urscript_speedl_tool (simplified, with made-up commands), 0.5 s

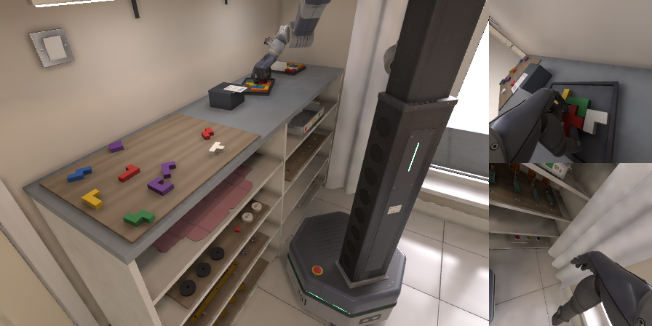R 715 702 1131, 0 100 -1, -22 1 97, 96, tips 15 -12 123, 21 106 124, 4 106 125, -13 107 122, -28 104 102. L 69 437 1365, -1 100 1, 86 0 51, 18, tips 17 -23 107, 17 -68 108, 7 -45 63, -10 -43 56, -22 -42 51. Base. Camera 1327, -2 56 83, 100 4 0

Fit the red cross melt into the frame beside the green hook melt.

right: speedl(in_tool([0.000, 0.000, 0.000, 0.00, 0.00, 0.00]), a=5)
right: rq_move(0)
right: set_thumb([0.000, 0.000, 0.000])
right: set_index([0.000, 0.000, 0.000])
right: set_middle([0.000, 0.000, 0.000])
right: set_ring([0.000, 0.000, 0.000])
right: set_little([0.000, 0.000, 0.000])
left: speedl(in_tool([0.001, -0.001, 0.010, 0.00, 0.00, 0.00]), a=5)
left: rq_move(247)
left: set_thumb([0.000, 0.009, 0.003])
left: set_index([0.000, -0.008, 0.003])
left: set_middle([0.000, 0.000, 0.000])
left: set_ring([0.000, 0.000, 0.000])
left: set_little([0.000, 0.000, 0.000])
set_base([0.000, 0.000, 0.000])
